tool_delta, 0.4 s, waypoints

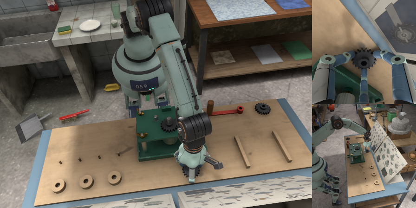R 67 768 383, 0 100 0, -91 0 -41, 51, tips 0 -33 146, 29 17 146, -29 17 146. Base. Camera 795, -6 74 67, 100 8 0

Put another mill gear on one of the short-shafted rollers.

R495499466500500498485t500523491i472484486m527484486 B500500500
